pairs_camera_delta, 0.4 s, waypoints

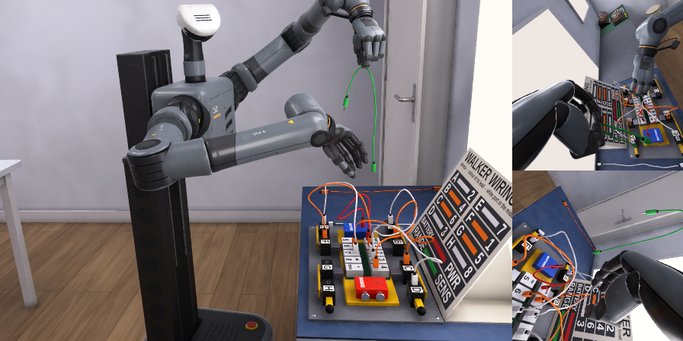R 237 -5 1184, 57 81 15, 33 -39 86, 30, tips 17 23 123, 26 70 125, 6 70 125, -15 70 121. L 298 -279 1305, 5 95 30, -29 -27 92, 0, tips 17 -38 108, 24 -50 109, 6 -45 63, -14 -43 56. Base. Camera 623, -5 -95 -30

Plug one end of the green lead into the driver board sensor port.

R: position x=-13 y=-19 z=+55 rotation rx=-5.5 ry=-0.8 rz=-1.0 grip=-1 thumb thumb_x=+0 thumb_y=+0 thumb_z=+0 index index_x=+0 index_y=+1 index_z=+0 middle middle_x=+0 middle_y=+0 middle_z=+0 ring ring_x=+0 ring_y=+0 ring_z=+0 | L: position x=-21 y=+5 z=-13 rotation rx=-0.2 ry=+0.0 rz=+0.1 grip=+1 thumb thumb_x=+2 thumb_y=-11 thumb_z=-6 index index_x=-1 index_y=+10 index_z=-7 middle middle_x=+0 middle_y=+0 middle_z=+0 ring ring_x=+0 ring_y=+0 ring_z=+0 | base forward=+0 left=+0 turn_left=+0.0
